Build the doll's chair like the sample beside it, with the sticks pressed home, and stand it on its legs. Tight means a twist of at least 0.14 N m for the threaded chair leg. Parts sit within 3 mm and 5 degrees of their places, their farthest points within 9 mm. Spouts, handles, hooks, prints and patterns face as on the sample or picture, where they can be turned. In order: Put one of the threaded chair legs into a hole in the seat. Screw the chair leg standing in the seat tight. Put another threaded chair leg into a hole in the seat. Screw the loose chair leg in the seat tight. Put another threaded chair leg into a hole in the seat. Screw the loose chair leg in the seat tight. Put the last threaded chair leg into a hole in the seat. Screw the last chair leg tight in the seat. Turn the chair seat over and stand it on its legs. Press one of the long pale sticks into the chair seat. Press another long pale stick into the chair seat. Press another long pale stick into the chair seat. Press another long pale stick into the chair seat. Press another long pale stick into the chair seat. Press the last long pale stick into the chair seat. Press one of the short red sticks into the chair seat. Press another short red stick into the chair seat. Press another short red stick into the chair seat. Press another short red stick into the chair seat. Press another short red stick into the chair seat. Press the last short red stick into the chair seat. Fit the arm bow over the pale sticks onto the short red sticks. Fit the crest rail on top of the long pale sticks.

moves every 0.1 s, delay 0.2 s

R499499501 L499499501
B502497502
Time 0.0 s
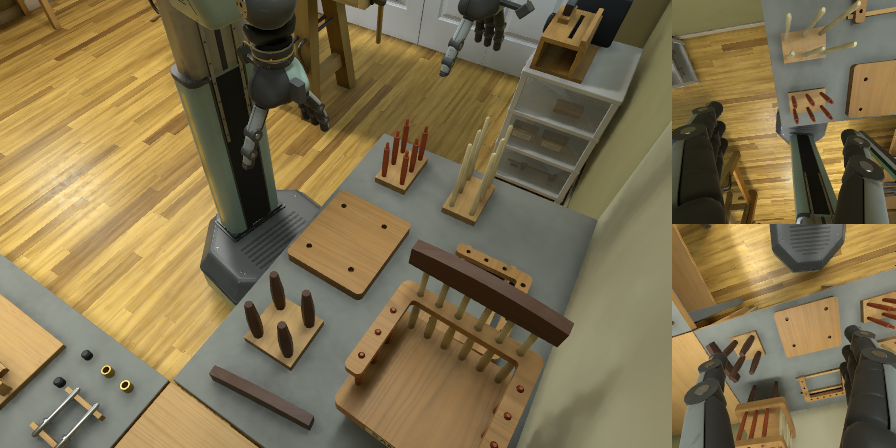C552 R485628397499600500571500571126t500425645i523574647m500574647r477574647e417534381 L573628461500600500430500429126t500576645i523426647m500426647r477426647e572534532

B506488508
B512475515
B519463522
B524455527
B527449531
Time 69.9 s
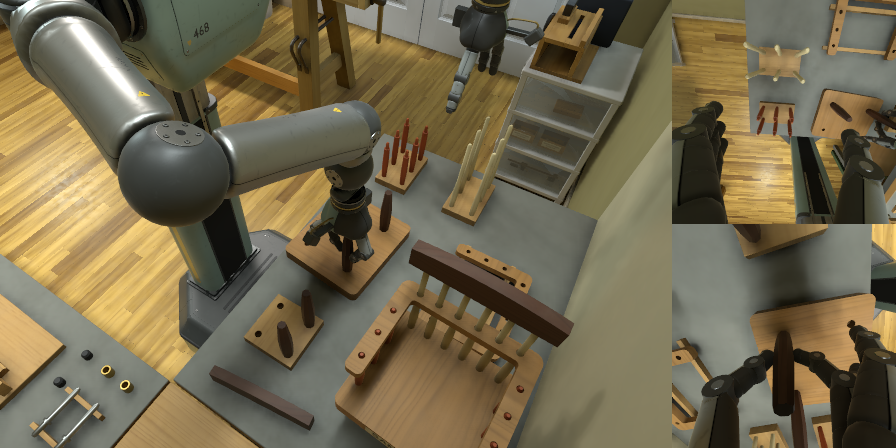C552 R513683376500600500434500576017t500481644i523578645m500516646r477584643e469578328 L569628435499600500447500415126t500576645i523426647m500426647r477426647e552534505

R499501503501552500500
R500501503501551500500e501501501
R500501502501551500500e504497503
R500501502500552500500
R500501502500552500500e504501503
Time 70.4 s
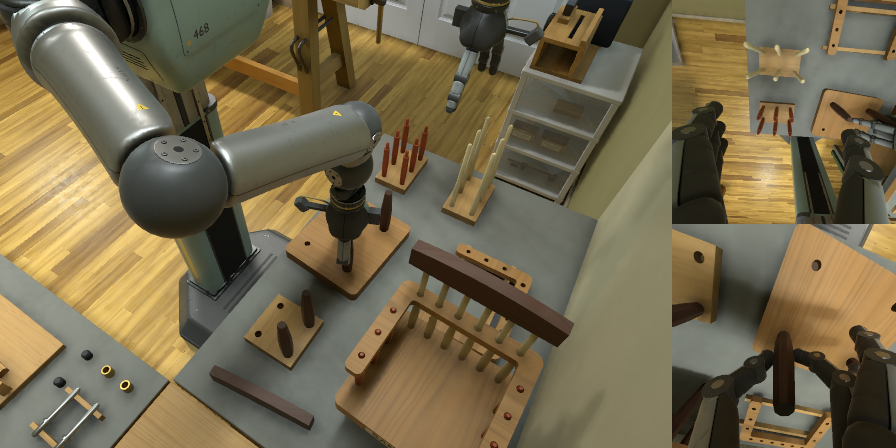C552 R513683377500600500526500596017t500481644i523578645m500516646r477583644e468582327 L569628435499600500447500415126t500576645i523426647m500426647r477426647e552534505

R501501501501552500500
R501501501501551500500e501504501
R501501501500551500500e504497503
R500501500500552500500e504498503
R500501500500551500500t500530485m500459474r500505497
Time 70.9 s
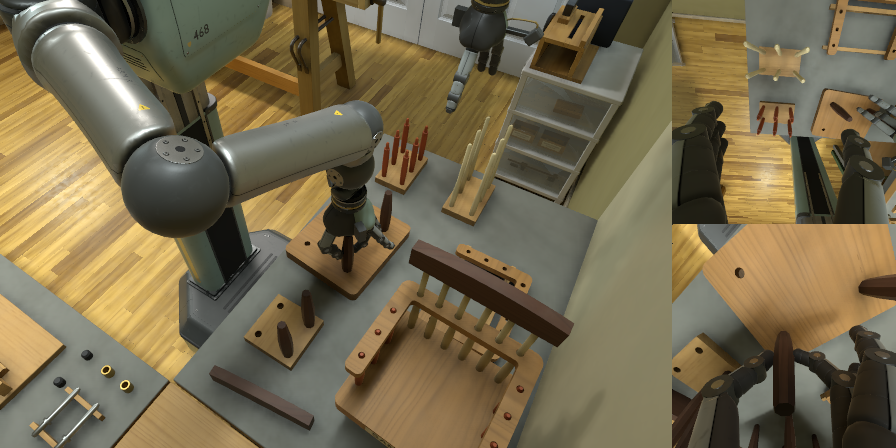C552 R513683377500600500595500531017t500481644i523578645m500516646r477583644e469583327 L569628435499600500447500415126t500576645i523426647m500426647r477426647e552535505

R500500500500537500500t500514494m500479491r500502499
R500500500500515500500t500499500m500499500r500499500
Rm500500501r500499501
R499500500m500501500
Rt500500499
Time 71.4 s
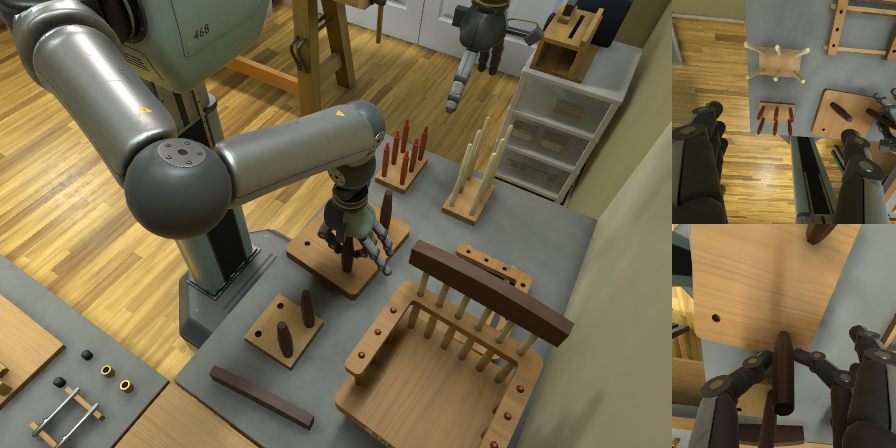C552 R513683377499600500595500470020t500479645i523578645m500517646r477583644e469584327 L569628435499600500447500415126t500576645i523426647m500426647r477426647e552534505

Rt500499500i500505498m500502499r500503498
Rt500496500i500508496m500505500r500506496
Rt500495500i500515491m500506500r500511493
R499499500500499499500t500495500i500515491m500504500r500513491
R499499501500484499500t500498500i500514490
R499499501500463500500i500510493r500507494e502491501
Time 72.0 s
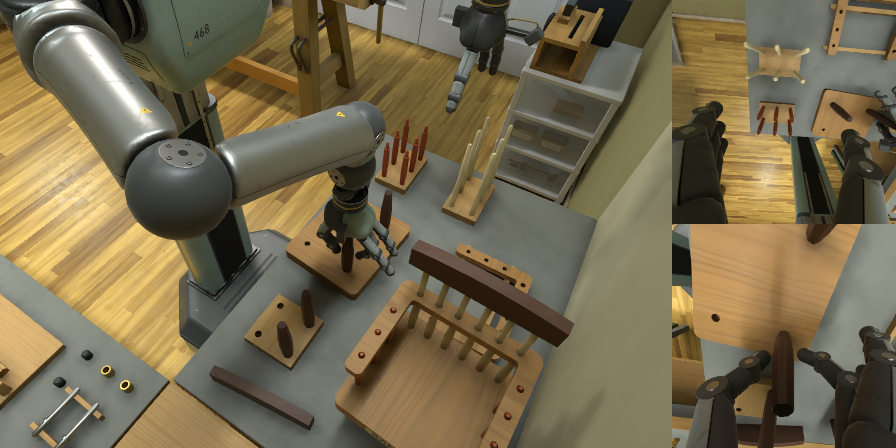C552 R513683377500600499595500470030t500475644i523589639m500523646r477592638e469584327 L569628435499600500447500415126t500576645i523426647m500426647r477426647e552534505

R499499501500451500500i500506495
R498499501500449500500i500504497r500504496
R498499501500449500500e504489503
R498499500500448500500r500503498
R498499500500447500500r500502498
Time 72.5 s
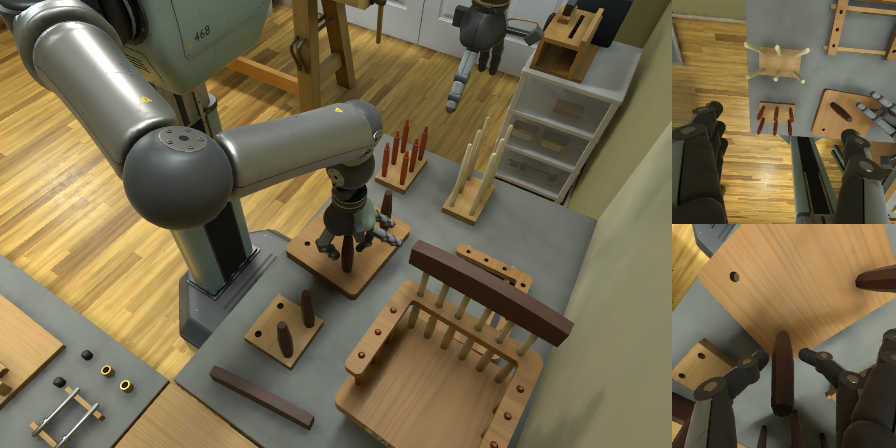C552 R513683377500600500590500543033t500474645i523602630m500524646r477598633e470580328 L569628435499600500447500415126t500576645i523426647m500426647r477426647e552535505

R498499500500448499500r500504496e503489503
R499499500500448499500r500504497
R499500500499449500500
R498500500499448500500e504489504
R499499500500449500500
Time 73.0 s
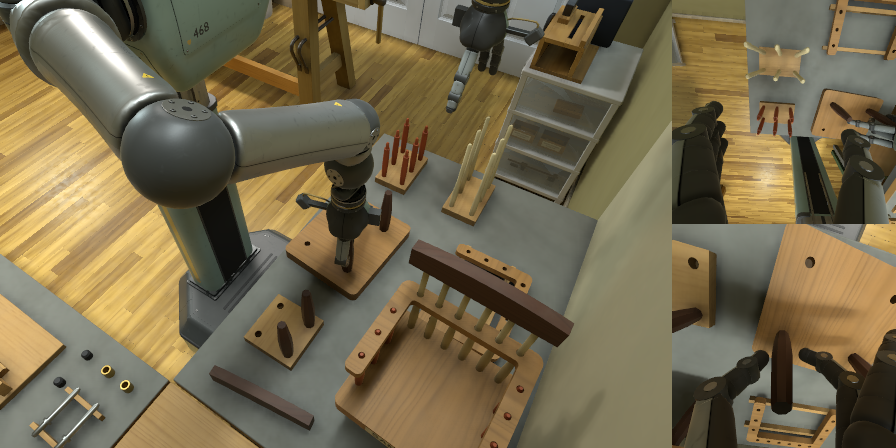C552 R513683377500600500513500599033t500474645i523603629m500524646r477602630e471574329 L569628435499600500447500415126t500576645i523426647m500426647r477426647e552534505

R498498500500448500500
R499498499500448500500e504487505
R499499500500449500500
R499500500500449499500e503495504
R498500500500448499500e499500499
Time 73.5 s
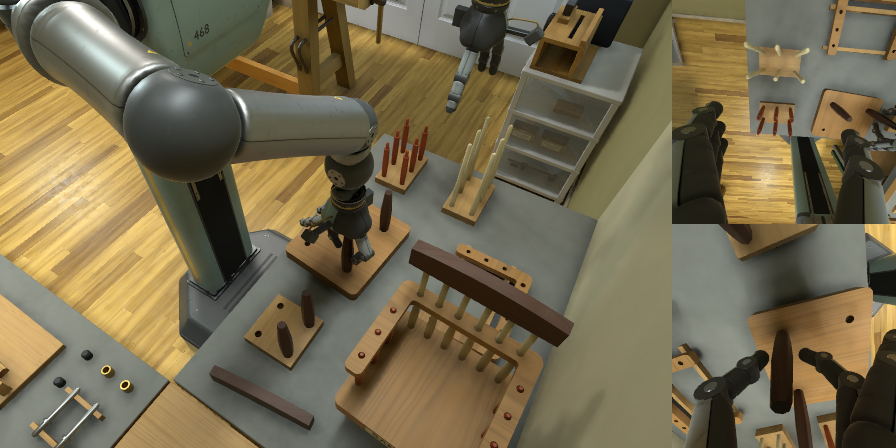C552 R512683377500600500432499573033t500474645i523603629m500524646r477603629e473567332 L569628435499600500447500415126t500576645i523426647m500426647r477426647e552534505

R499499499500448500500
R499499499499449500500
R499499499499448499500e503495504
R499499500500448500500e501499501
R499499500500449500500
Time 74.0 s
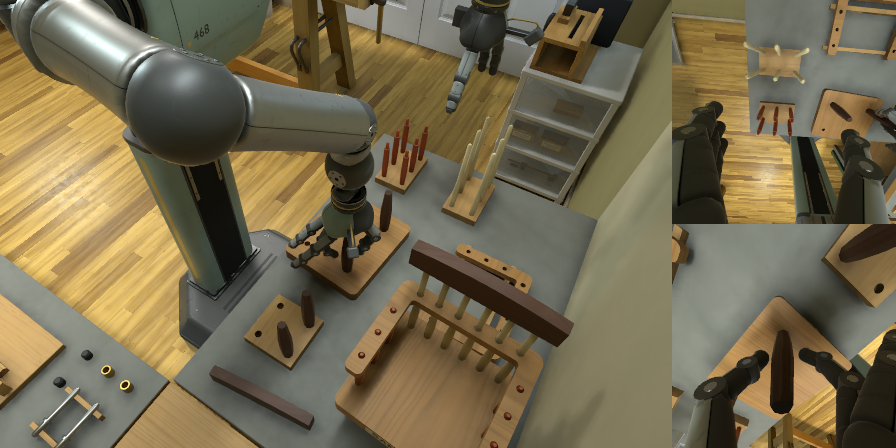C552 R513683376500600500403500475033t500474645i523603629m500524646r477603629e475564334 L569628435499600500447500415126t500576645i523426647m500426647r477426647e552534505

R500499500500449500500e502501502
R500499500500449500500
R499500500500448499500e500502500
R499499500500448499500e500502500
R499499500500449500500
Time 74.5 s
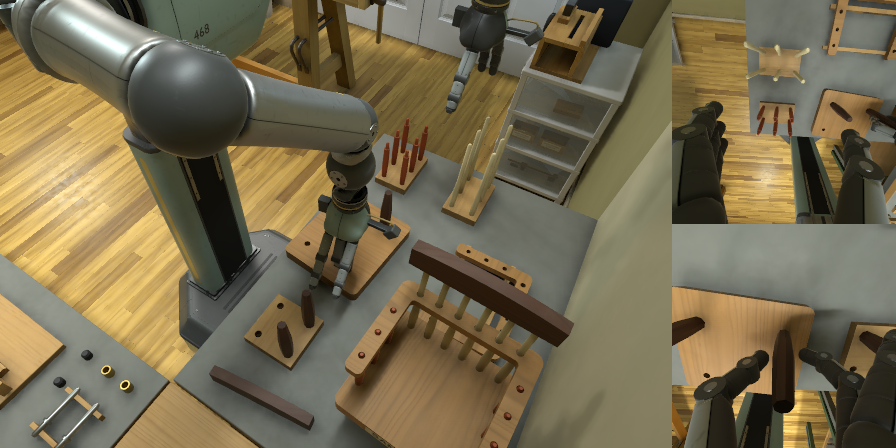C552 R513683376499600500467500405033t500474645i523603629m500524646r477603629e475563335 L569628435499600500447500415126t500576645i523426647m500426647r477426647e552534505

R499499500499449500500
R499499501499464499500t500503500m500497500
R499500501500485500500t500507500m500493500
Rt500510500m500490500
Rt500501500m500498500
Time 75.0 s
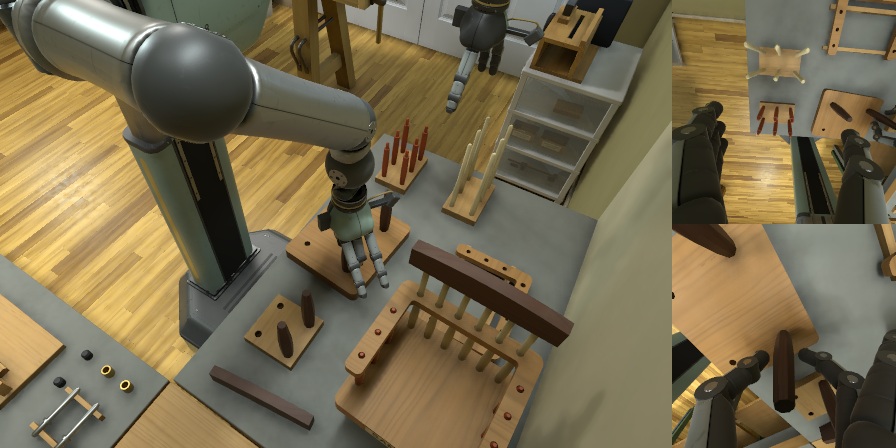C552 R513683376500600499546499411030t500475644i523603629m500523646r477603629e476560337 L569628436499600500447500415126t500576645i523426647m500426647r477426647e552534505

Rt500509497i500498501m500485494r500497503
Rt500521491i500496504m500468483r500494505
R499500500500501500500t500531483i500494505m500456470r500494505
R498499500500516500500i500494505m500458472r500494505
R498499500500537500500t500531483i500494505m500457471r500494505
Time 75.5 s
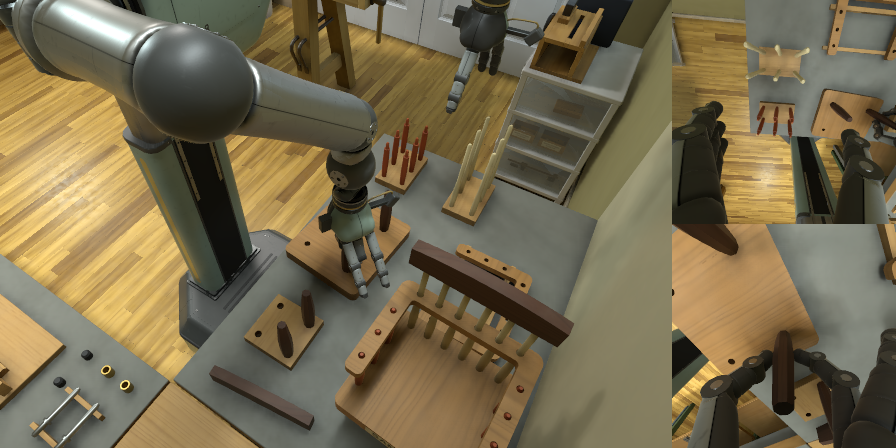C552 R513683376499600500547500412018t500481644i523600632m500517645r477599633e477560337 L569628435499600500447500415126t500576645i523426647m500426647r477426647e552534505

R498500500500549500500i500494505r500494505
R498500500500551499500i500493505m500456471r500494504
R498500500500551499500
R498500500501552500500t500530484r500497502e495512493
R498501500501553500500i500498501r500496502
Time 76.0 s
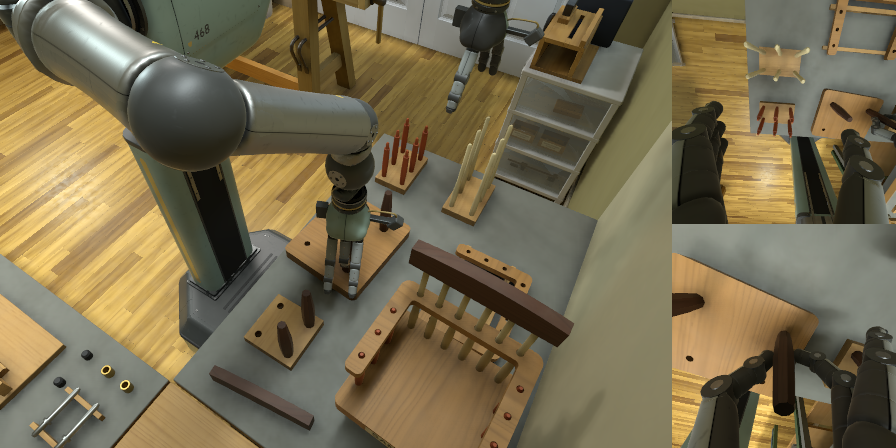C552 R513683376500600500483499401017t500482644i523591638m500517645r477591639e475565333 L569628435499600500447500415126t500576645i523426647m500426647r477426647e552534505

R498501500500551500500
R497501500500551500500i500498501r500497502
R497501501501551500500i500497502r500496502e496513496
R498501501501552500500
R498501501501551500500
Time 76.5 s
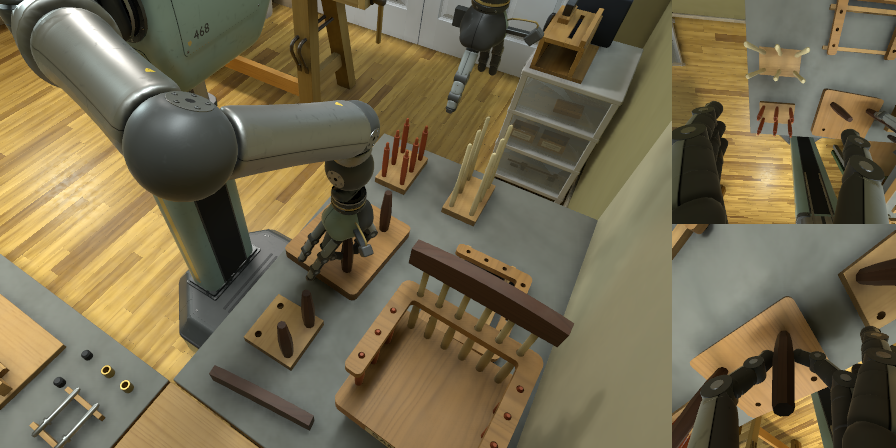C552 R513683376500600500405500469017t500482644i523587641m500516645r477585642e472572330 L569628436499600500447500415126t500576645i523426647m500426647r477426647e552534505

R498501501500552500500r500498501e498511497
R498501502500552500500i500501499r500498501
R498501502500552500500
R498501502501552500500i500500499
R498501502501551500500i500498501r500499500e498511499
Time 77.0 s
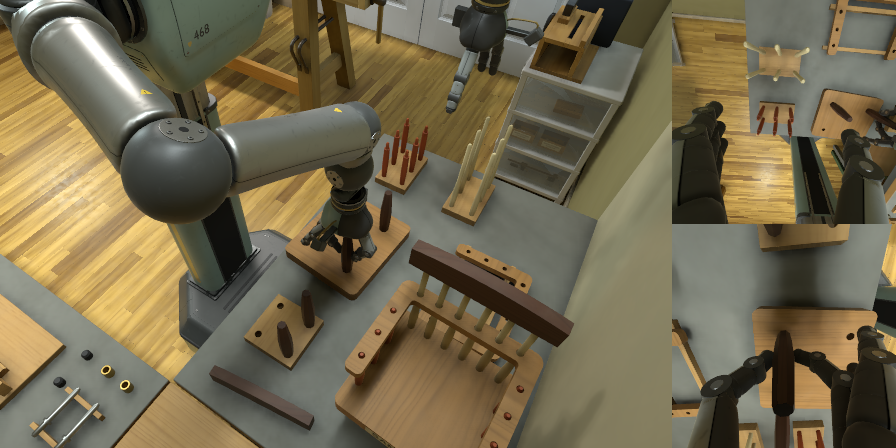C552 R513683376500600500421500562017t500482644i523585642m500516645r477581644e470578328 L569628435499600500447500415126t500576645i523426647m500426647r477426647e552534505

R498501502500552500500i500496502
R499501502500551500500i500495502r500498500e501505501
R499501502501552500500e503499502
R499501502501552500500i500497501
R499501501500552500500e500508501
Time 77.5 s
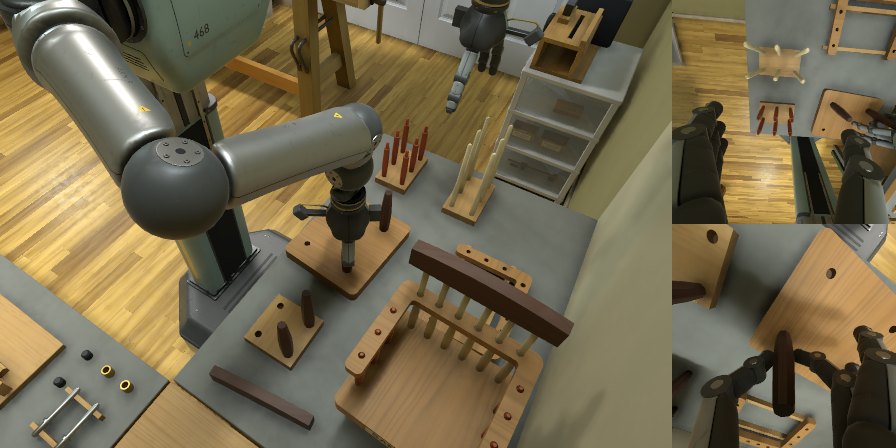C552 R513683377500600500507500600017t500482644i523580644m500516645r477578645e469583327 L569628435499600500447500415126t500576645i523426647m500426647r477426647e552534505

R499501501500552500500e502500502
R500501501500551500500e503497502
R500501501500551500500
R500501501501552500500e503499502
R499501500501551500500
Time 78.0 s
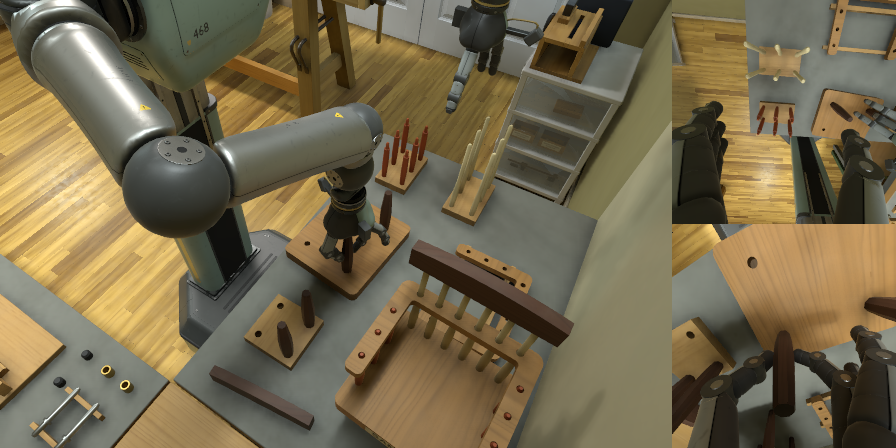C552 R513684377500600499587500549017t500482644i523579645m500516645r477578645e469583327 L569628436499600500447500415126t500576645i523426647m500426647r477426647e552534505

R499501500500551500500t500528486i500499501m500460476e501504501
R499501500500536500500t500513495i500499500m500480492
R499500500500515500500t500499500i500500499m500499500
Ri500501500m500500501
Ri500501500m500500499
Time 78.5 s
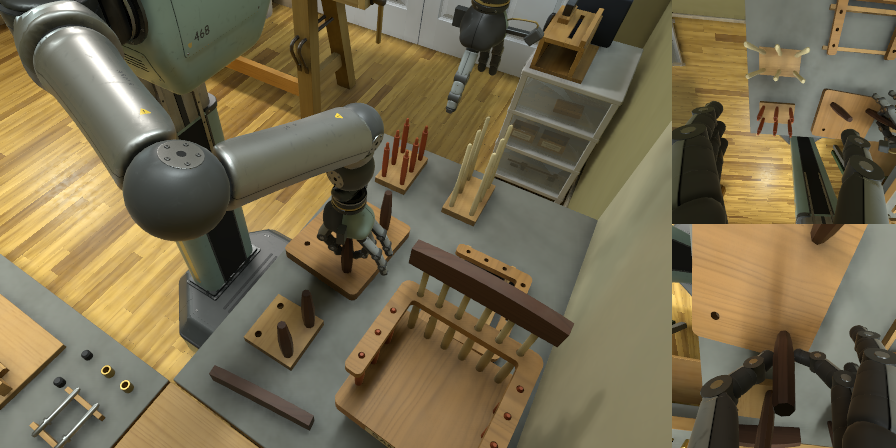C552 R513684377500600500596500471018t500481644i523578645m500517645r477578645e469584327 L569628436499600500447500415126t500576645i523426647m500426647r477426647e552535505

Rt500499500m500500499
Rt500498500i500503499m500502499r500503499
Rt500497500m500503500
R499499501500484499500t500497500i500502499
R499499501500463499500t500498500i500505497r500506497
R499499501500452500500i500512493m500502501r500513493e503489502
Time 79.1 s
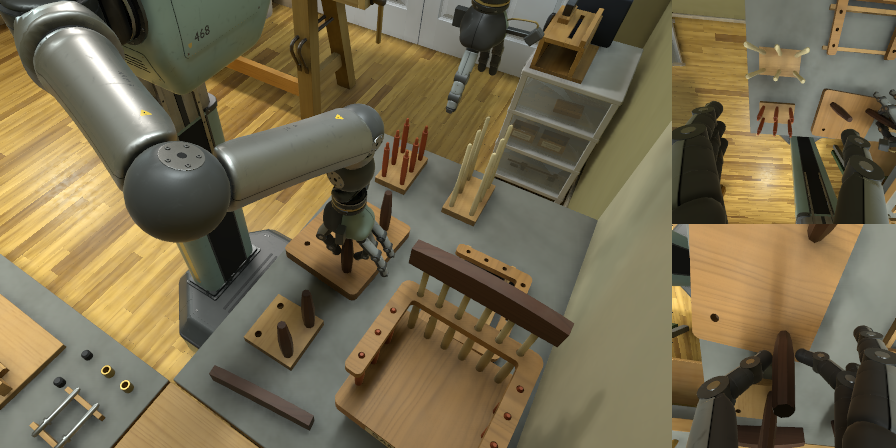C552 R513684377500600500596500473026t500477644i523582644m500521645r477580644e469584327 L569628435499600500447500415126t500576645i523426647m500426647r477426647e552535505

R499499501500449500500t500499501i500513491r500514492
R499499500499448500500t500499501i500512491m500502501r500513491
R498499500499448500500t500499501i500510492r500510492
R499498501500448500500r500507494e504487502
R499499501500448500500i500504497r500505496
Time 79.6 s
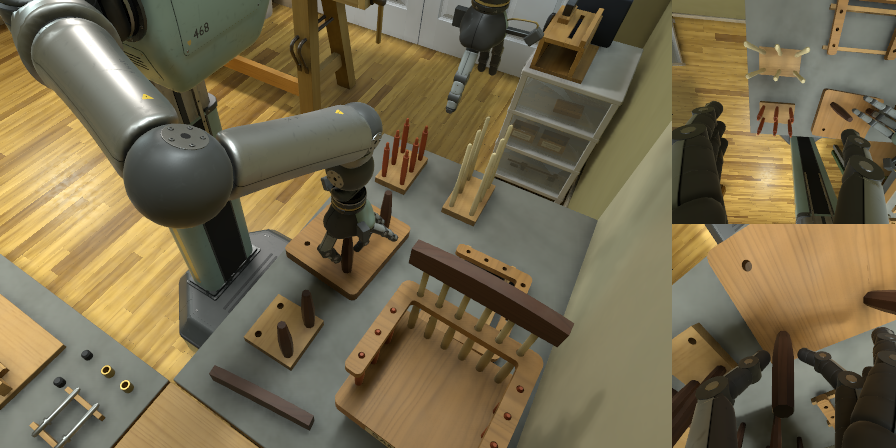C552 R513684377500600499580500560030t500475645i523596634m500523646r477596634e470580328 L569628436499600500447500415126t500576645i523426647m500426647r477426647e552534505

R498499500500448500500i500502498
R498499500500448500500e504489504
R499499500500449499500i500501499
R499499500500449499500
R498499500500449500500e505488506
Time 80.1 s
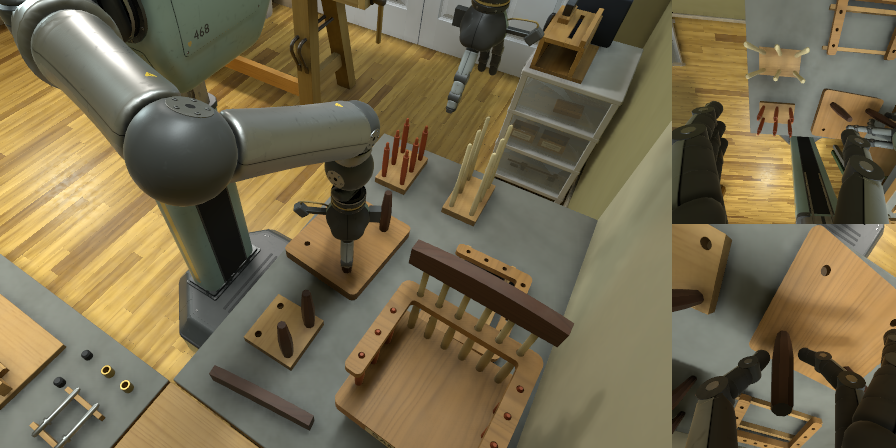C552 R513684377500600500504500600031t500475645i523602630m500524647r477603629e472573330 L569628435499600500447500415126t500576645i523426647m500426647r477426647e552534505

R499499500500449500500
R499499500500448500500
R499499500499448500500e503495503
R499499499499447499500
R499499500500448499500e502495503
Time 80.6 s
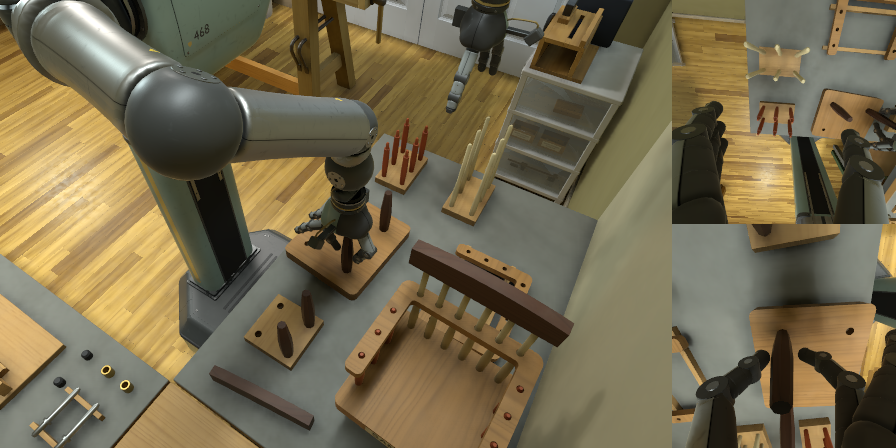C552 R512683377499600500414499551031t500475645i523603629m500524647r477603629e474567332 L569628435499600500447500415126t500576645i523426647m500426647r477426647e552534505

R499499500500448500500e499503498
R499499499500449500500t500501500m500499500
R499500499500464500500t500505500m500496500
R499500500500485500500t500508500m500492500
Rt500505500
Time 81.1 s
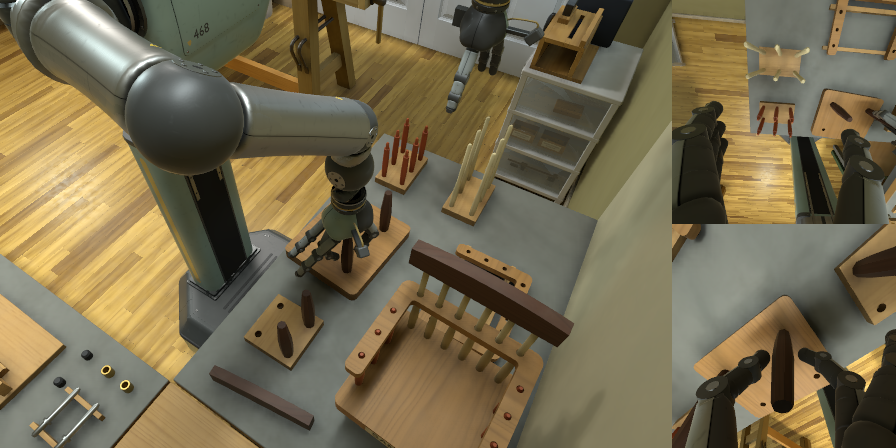C552 R513683376500600500409500459030t500475645i523603629m500523647r477603629e474566333 L569628435499600500447500415126t500576645i523426647m500426647r477426647e552534505

Rt500501500m500495500
Rt500509497i500499502m500487495r500499501
Rt500522490i500496503m500469484r500496503
Rt500533482i500494505m500456470r500494505
R499500501500516500500t500533481i500491507m500456469r500494505
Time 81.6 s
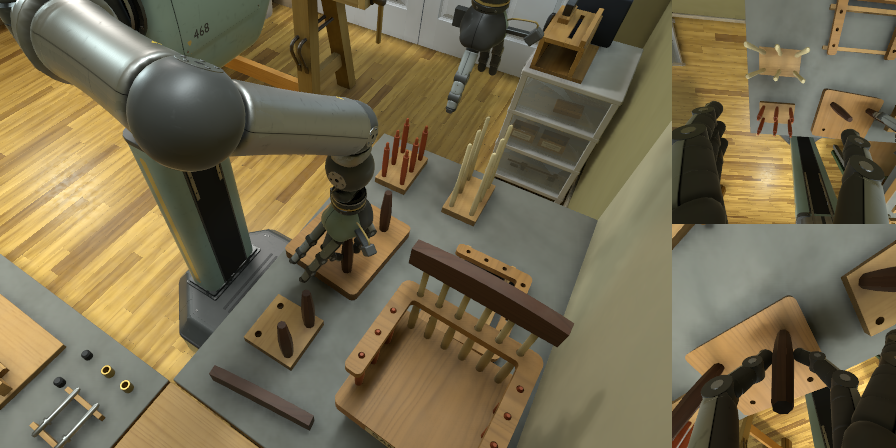C552 R513683376499600500412500453020t500480645i523603629m500517647r477602630e474565333 L569628435499600500447500415126t500576645i523426647m500426647r477426647e552534505

R499500501500538500500t500533482i500494504m500455469r500494505
R498500501500550500500i500497502r500494505
R498500501500552500500r500493505
R499500501500553500500i500501499e497511496
R499501501500553500500
